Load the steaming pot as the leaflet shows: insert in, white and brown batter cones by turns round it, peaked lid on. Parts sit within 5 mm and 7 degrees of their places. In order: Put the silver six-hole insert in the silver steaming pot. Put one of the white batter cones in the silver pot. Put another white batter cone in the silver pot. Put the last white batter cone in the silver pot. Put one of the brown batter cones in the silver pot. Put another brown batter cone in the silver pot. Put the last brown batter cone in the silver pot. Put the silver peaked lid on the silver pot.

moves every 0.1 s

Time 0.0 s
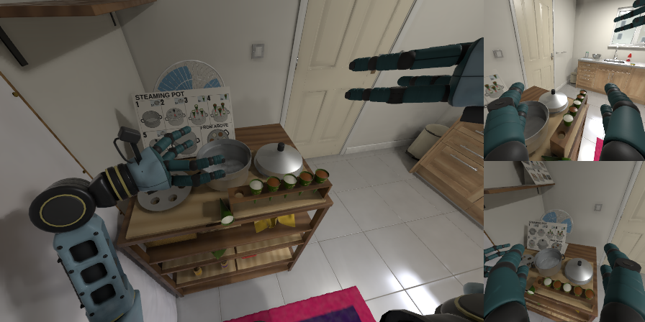C542 R554520321455529584588503547112t519434631i519566631m481566631r481434631e617571273 L478559324578507562563497422112t519566631i519434631m481434631r481566631e446619247

R499501498 L499501499
B502496502
B507485506
B514471512
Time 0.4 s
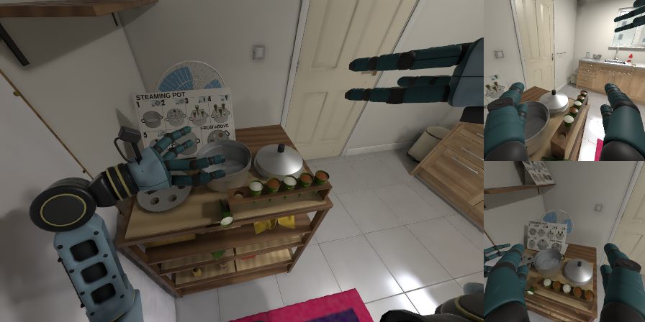C542 R554520321455529584588502547112t519434631i519566631m481566631r481434631e618571273 L479559324578507562563497422112t519566631i519434631m481434631r481566631e447619248

B519459517
B522453520
B523453520
B520459517
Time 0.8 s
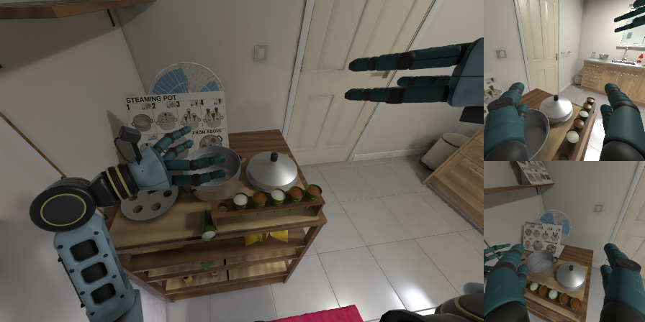C543 R553521321455529584588503547112t519434631i519566631m481566631r481434631e614571270 L478559324578508562563498422112t519566631i519434631m481434631r481566631e443618245

B515469513
B508483507
hold
hold
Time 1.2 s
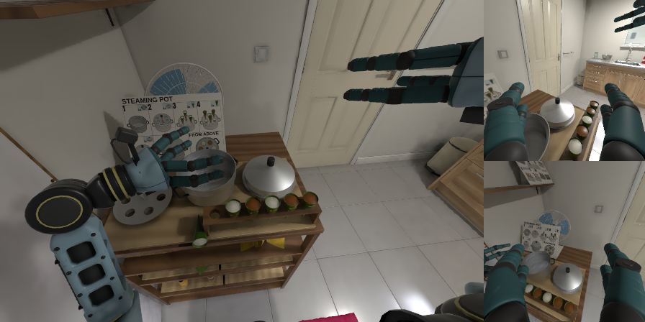C543 R553520321455529584588503547112t519434631i519566631m481566631r481434631e616570272 L477559323578507562563497422112t519566631i519434631m481434631r481566631e445619246

hold
hold
hold
hold
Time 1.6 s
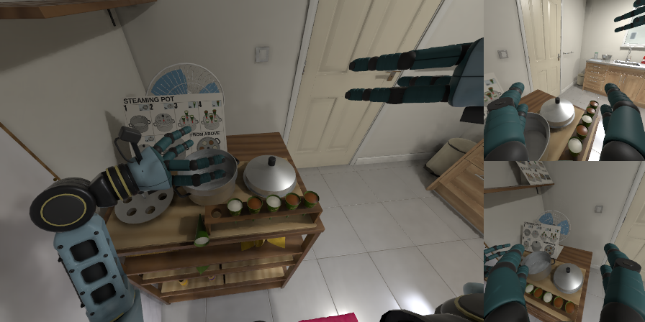C543 R554520321455529584588503547112t519434631i519566631m481566631r481434631e616571273 L478559324578507562563497422112t519566631i519434631m481434631r481566631e446618247

hold
hold
hold
hold
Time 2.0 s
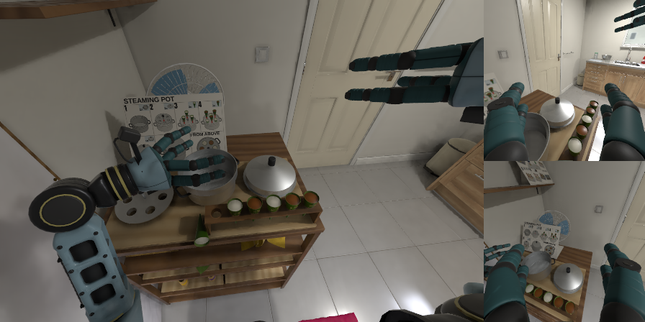C542 R554520321455529584588503547112t519434631i519566631m481566631r481434631e617571273 L478559324578507562563497422112t519566631i519434631m481434631r481566631e446619247

L500501499
hold
Lt500499500i500501500m500501500r500499500
L492506500t500488500i500512500m500512500r500488500
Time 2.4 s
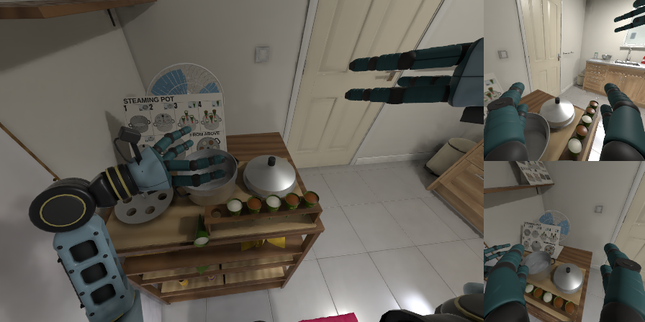C542 R554520321455529584588503547112t519434631i519566631m481566631r481434631e617571273 L478559324578507562563497422112t519565631i519435631m481435631r481565631e446618247

L481515503499499501500t500488500i500512500m500512500r500488500
L469525507497495504500t500489500i500511500m500511500r500489500
L458533510494491507500t500489500i500511500m500511500r500489500
L454536511492487509500t500489500i500511500m500511500r500489500
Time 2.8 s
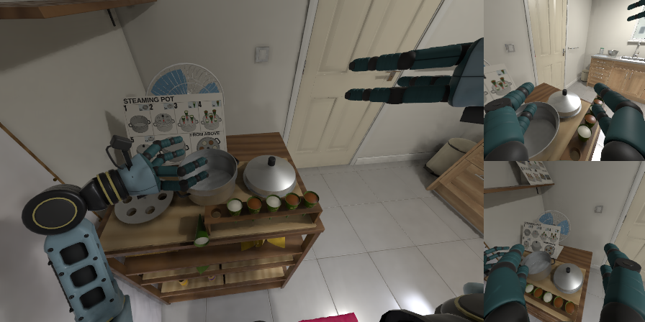C542 R554520321455529584588503547112t519434631i519566631m481566631r481434631e617571273 L468567327573514566567498426082t519548631i519450632m481450632r481550631e443620244

L454536510490484511500t500489500i500511500m500511500r500489500
L457534510488483512500t500489500i500511500m500511500r500489500
L458533510487482511500t500489500i500511500m500511500r500489500
L459532510486482511500t500489500i500511500m500511500r500489500
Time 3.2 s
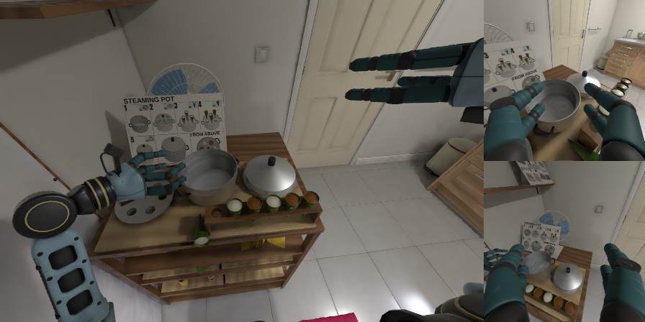C542 R554520321455529584588503547112t519434631i519566631m481566631r481434631e617571273 L453579331557531576580498440056t519535631i519463632m481463632r481537632e437620241

L459533510486482510500t500490500i500512500m500512500r500488500e487498503
L459533510485482510500t500495500i500505500m500505500r500495500
L459532510485482509500t500496499i500506499m500506499r500494499
L459532510484482508500t500496499i500505499m500505499r500495499
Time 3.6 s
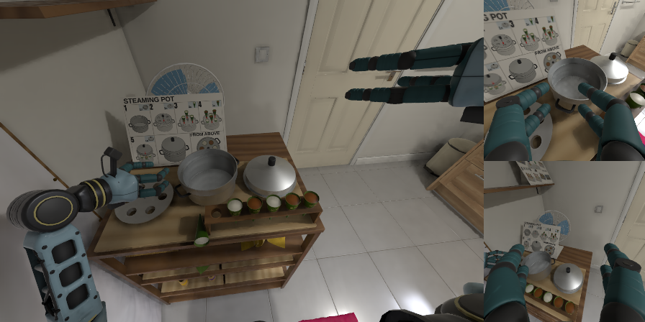C542 R554520321455529584588503547112t519434631i519566631m481566631r481434631e617571273 L440590335537550578591499458039t519527631i519471631m481471631r481529631e432620241

L458532511484482507500t500492498i500511497m500511497r500489497
L459533511484482506500t500498499i500504499m500504499r500496499
L459533512484481506500t500503501i500499501m500499501r500501501
L457535512484482505500t500504501
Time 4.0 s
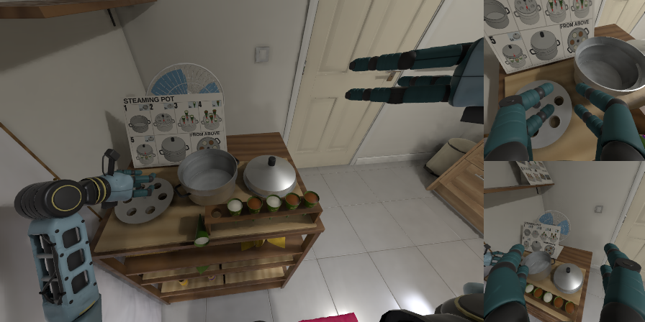C542 R554520321455529584588503547112t519434631i519566631m481566631r481434631e617571273 L426601339518566573597499477033t519525631i519476631m481476631r481524631e428619244

L453538513485483504500
L457539512488487502500
L466538509493492501500
L478529505497496501500
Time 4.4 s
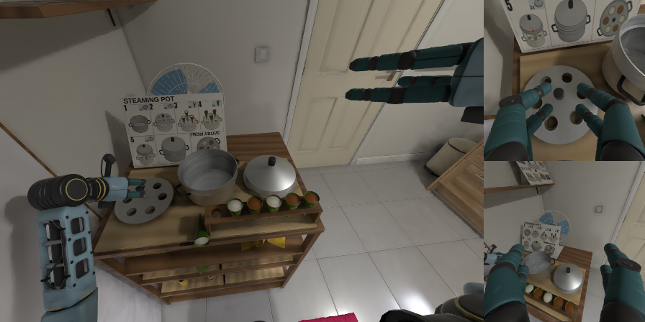C543 R554520321455529584588503547112t519434631i519566631m481566631r481434631e617571273 L412614343507575566600499491035t519526631i519474631m481474631r481526631e425617246

L489518501
hold
hold
hold
hold
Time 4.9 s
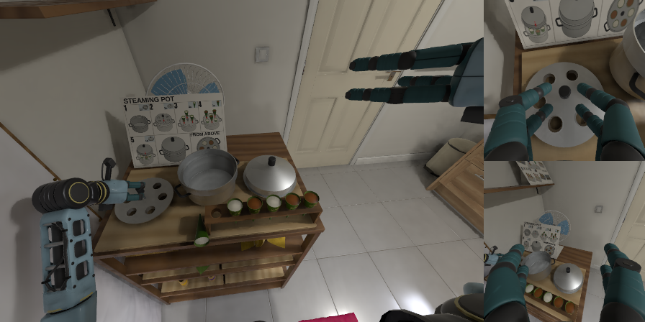C542 R554520321455529584588503547112t519434631i519566631m481566631r481434631e617571273 L410617344506575566600500492035t519526631i519474631m481474631r481526631e424617245

hold
hold
L500501498
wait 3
L500510500
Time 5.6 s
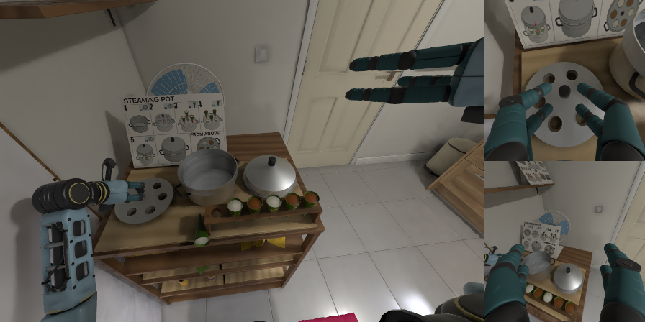C542 R554520321455529584588503547112t519434631i519566631m481566631r481434631e617571273 L411617343506575566600500492035t519526631i519474631m481474631r481526631e424618245

L501518500
L501524500
L500524499t500495500i500507500m500507500r500493500
L500517499t500488500i500513500m500513500r500487500
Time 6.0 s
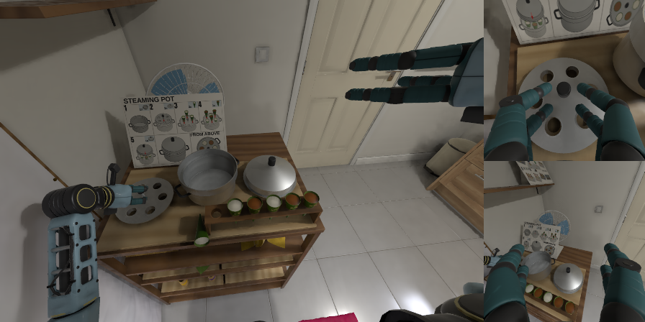C542 R554520321455529584588503547112t519434631i519566631m481566631r481434631e617571273 L411623344506575566600500491033t519525631i519475631m481475631r481525631e426619242

L499511499i500513500m500513500r500487500
L499505499t500497500i500503499m500503499r500497499
Lt500496498i500511495m500509496r500491496
Lt500487493i500524488m500520489r500480489
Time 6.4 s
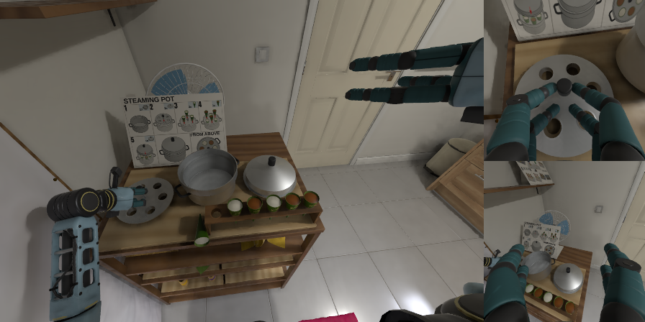C542 R554520321455529584588503547112t519434631i519566631m481566631r481434631e617571273 L411626344506575566600500492018t519517631i519483631m481486630r481514630e426619241

Lt500479489i500533481m500529482r500471482
Lt500480490m500522486r500478486
Lt500479490i500533481m500521487r500479487
hold
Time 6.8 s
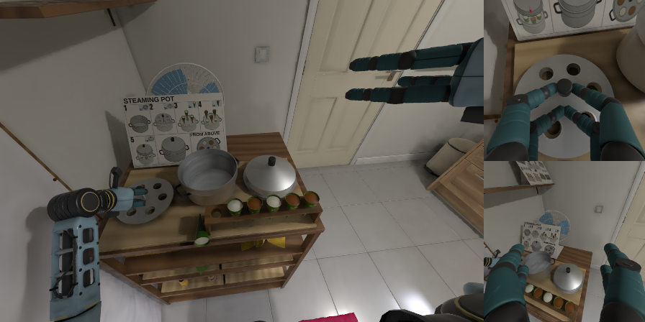C542 R554520321455529584588503547112t519434631i519566631m481566631r481434631e617571273 L411626344506575566600500492015t519516630i519484630m481495626r481505626e426619241

L500498499
L500489499
L501476499
L504459500
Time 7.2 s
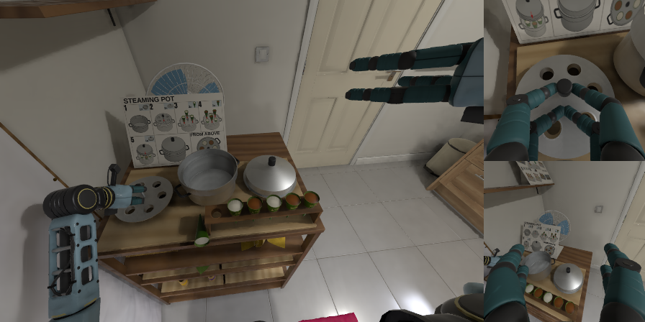C543 R554520321455529584588503547112t519434631i519566631m481566631r481434631e617571273 L411621344506575566600500492015t519516630i519484630m481495626r481505626e426619242

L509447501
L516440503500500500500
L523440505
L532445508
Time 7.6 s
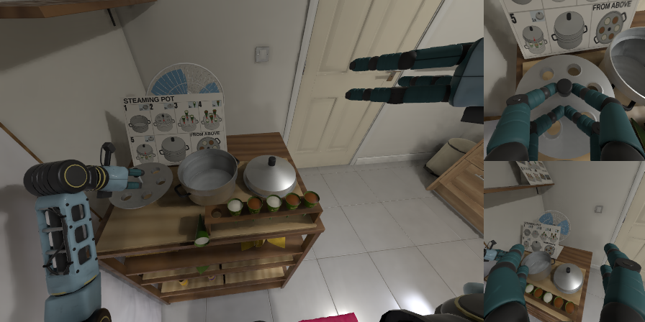C543 R554520321455529584588503547112t519434631i519566631m481566631r481434631e617571273 L417602345505575565600500492015t519516630i519484630m481495626r481505626e425615252

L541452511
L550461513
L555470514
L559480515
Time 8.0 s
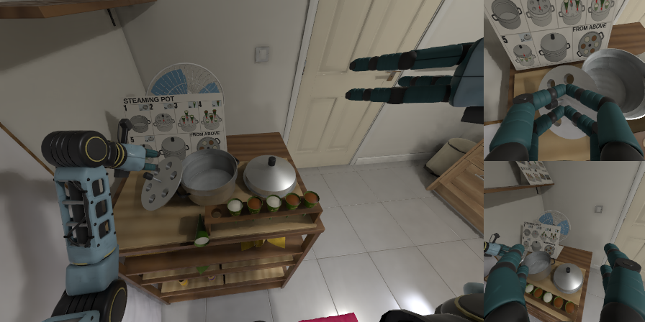C543 R554520321455529584588503547112t519434631i519566631m481566631r481434631e617571273 L433589350505576565600500492000t519507626i519497626m481495626r481505626e429609264

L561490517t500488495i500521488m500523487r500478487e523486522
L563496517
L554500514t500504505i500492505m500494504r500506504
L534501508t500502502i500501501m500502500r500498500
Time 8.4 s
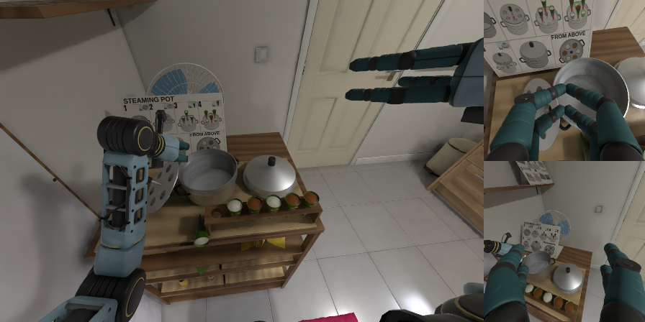C543 R554520321455529584588503547112t519434631i519566631m481566631r481434631e617571273 L452588355505576565600500492000t519509629i519494629m481494629r481507629e437605270

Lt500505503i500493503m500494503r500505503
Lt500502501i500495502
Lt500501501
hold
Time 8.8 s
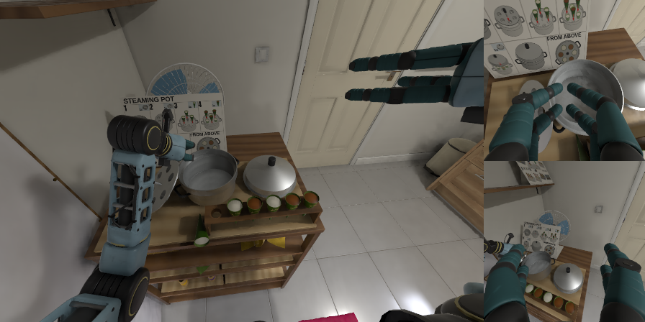C543 R554520321455529584588503547112t519434631i519566631m481566631r481434631e617571273 L455588356505575565600500492005t519511631i519490631m481489631r481511631e439605271

hold
L498488498500499499500t500509500i500490500m500491500r500509500
L495479498499498497500t500515500i500484500m500485500r500515500
L490481496498494492500
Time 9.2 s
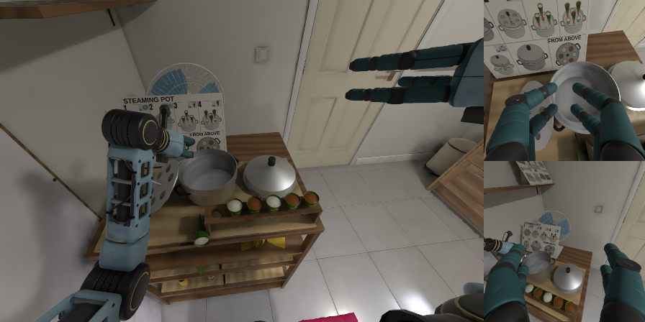C543 R554520321455529584588503547112t519434631i519566631m481566631r481434631e617571273 L454583356506576565600498493026t519522631i519479631m481480631r481520631e439603272

L487493496496490488500i500492500
L485503495496487484500
L486508495496485482500
L486509495497485481500
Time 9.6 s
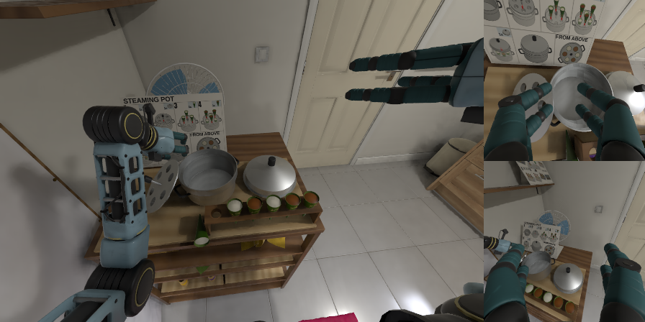C543 R554520321455529584588503547112t519434631i519566631m481566631r481434631e617571273 L450584354511577563598480508036t519526631i519474631m481474631r481526631e442602273

L487510496498485481500
L486510496499486481500e502505494
L486510495499486481500e496507492
L485510494500486481500e496508491
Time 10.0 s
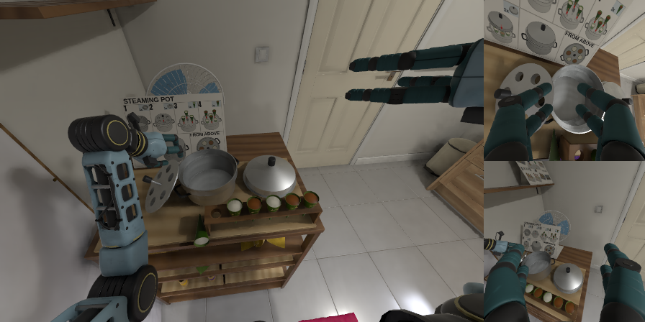C543 R554520321455529584588503547112t519434631i519566631m481566631r481434631e617571273 L445587353517575564588459524036t519526631i519474631m481474631r481526631e443605270

L485511494501486480500e497510489
L486511495503486480500e497512486
L484513494504487481500e499513484
L474520491504490485500e498514480
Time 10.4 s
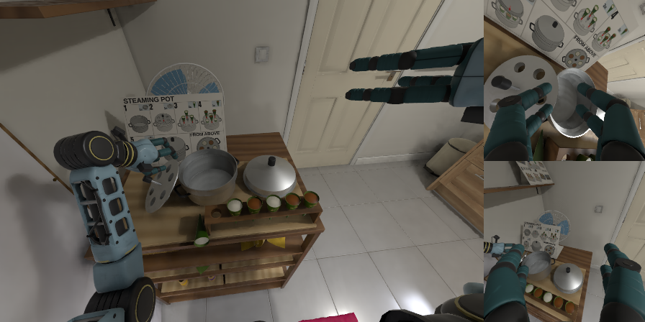C543 R554520321455529584588503547112t519434631i519566631m481566631r481434631e617571273 L441590352523569569572440535036t519526631i519474631m481474631r481526631e442609265

L462528488503493489500
L452535486
L447539485
L452536486
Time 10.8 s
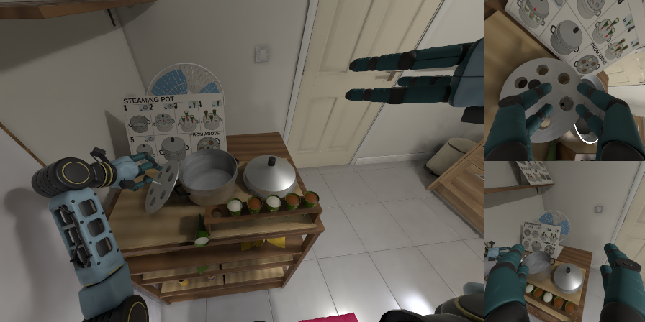C542 R554520321455529584588503547112t519434631i519566631m481566631r481434631e617571273 L426601348525565571566434537036t519526631i519474631m481474631r481526631e440614257

L461529488
L475518492
hold
hold
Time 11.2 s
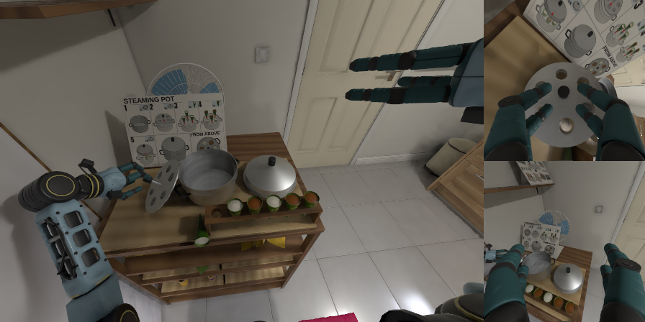C542 R554520321455529584588503547112t519434631i519566631m481566631r481434631e617571273 L418607346525565571566434537036t519526631i519474631m481474631r481526631e437616254

hold
hold
L506508500
L512514501
L516518503
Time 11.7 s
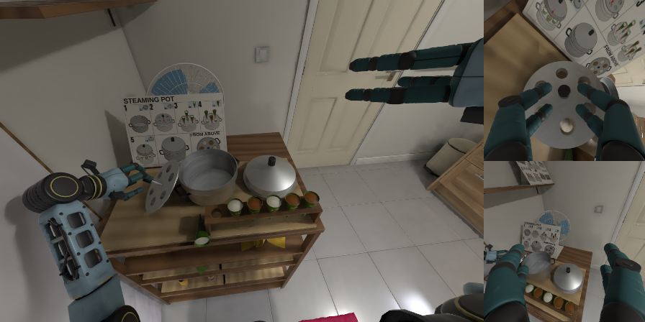C542 R554520321455529584588503547112t519434631i519566631m481566631r481434631e617571273 L419609346525566571566435537036t519526631i519474631m481474631r481526631e438616253

L515518503t500495500i500506500m500506500r500494500
L511514502t500488500i500512500m500512500r500488500
Li500512500m500512500
L501504499t500494500i500505500m500505500r500495500
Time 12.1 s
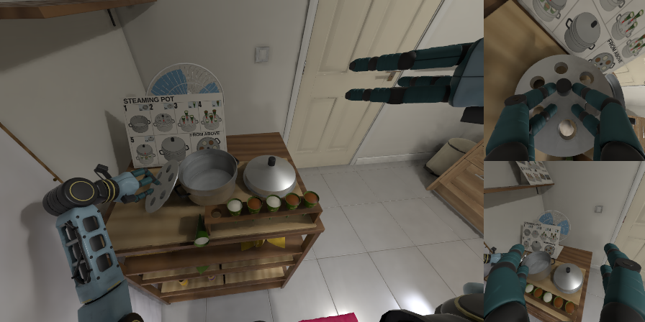C542 R554520321455529584588503547112t519434631i519566631m481566631r481434631e617571273 L423614347525566571566435537019t519517631i519482631m481483631r481517631e441618250

Lt500496498i500509496m500508497r500492497
Lt500487493i500522489m500519490r500481490
Lt500480489i500532481m500529482r500471482
Li500531482m500522486r500478486
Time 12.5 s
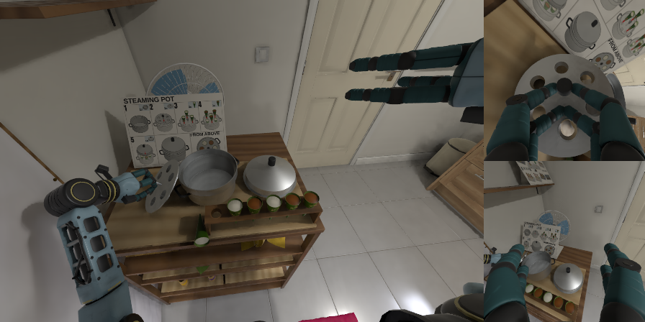C542 R554520321455529584588503547112t519434631i519566631m481566631r481434631e617571273 L423614347525566571566435537015t519516630i519484630m481495626r481505626e441618250

Lt500479490i500532482m500520488r500480488
L498495498
L496485498
L500472499499499503500
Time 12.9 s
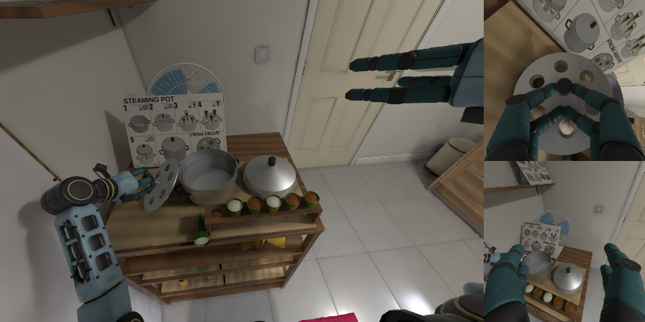C543 R554520321455529584588503547112t519434631i519566631m481566631r481434631e617571273 L423611347525566571566435537015t518515629i519484630m481495626r481505626e441617251

L512460502498498508500
L526458506496497514500
L538464509495497518500e499486527
L545473511495497520500e501485526
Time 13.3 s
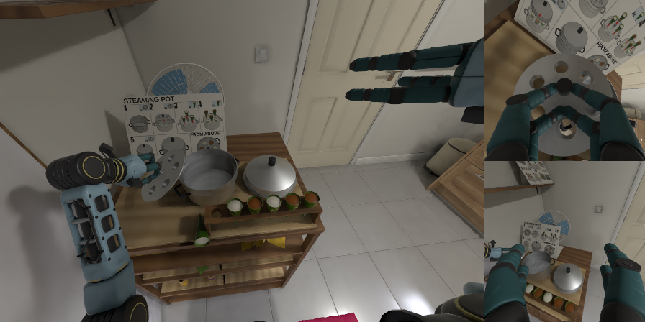C543 R554520321455529584588503547112t519434631i519566631m481566631r481434631e617571273 L431599349512572568575448542015t518515629i519484630m481495626r481505626e440614258

L548480512495497520500
L549485512495498520500
L550487512495498520500
L551488512495499520500
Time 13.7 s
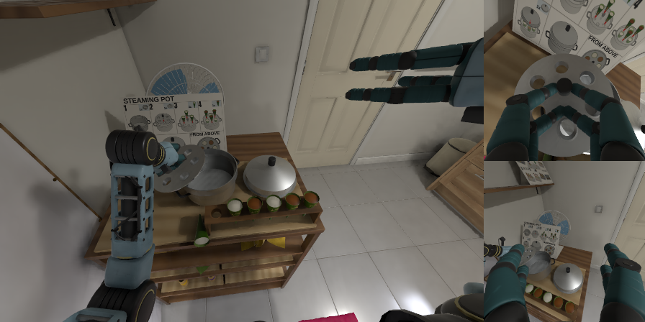C543 R554520321455529584588503547112t519434631i519566631m481566631r481434631e617571273 L447594354492577563583470547015t518515629i519484630m481495626r481505626e443609266

L551488513495499520500
L552490513495499520500
L554493513496500519500e524468527
L548500511497500516500
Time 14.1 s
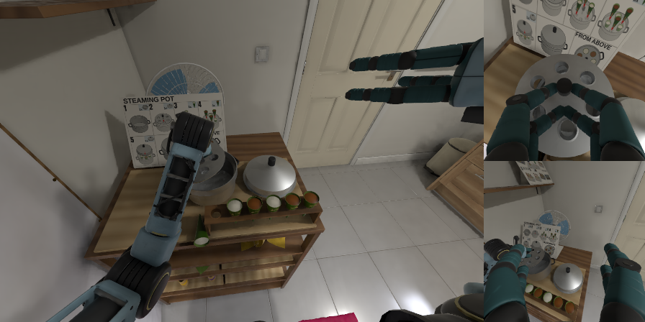C543 R554520321455529584588503547112t519434631i519566631m481566631r481434631e617571273 L465591359473577558587493549015t518515629i519484630m481495626r481505626e450600274

L535511508498500510500
L520516504e505493505
L509513501500501501500
hold
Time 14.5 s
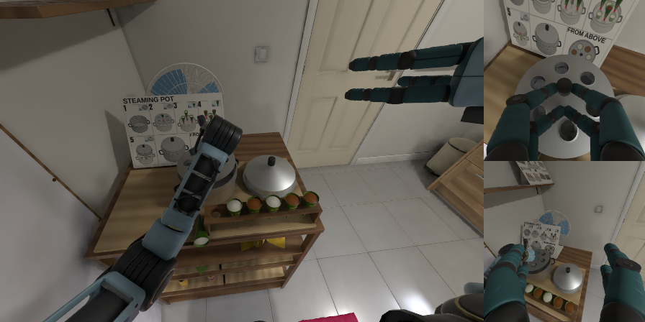C543 R553520321455529584588503547112t519434631i519566631m481566631r481434631e617570273 L472595360467575557587500550015t518515629i519484630m481495626r481505626e453597276

hold
hold
hold
L499508498500499501500
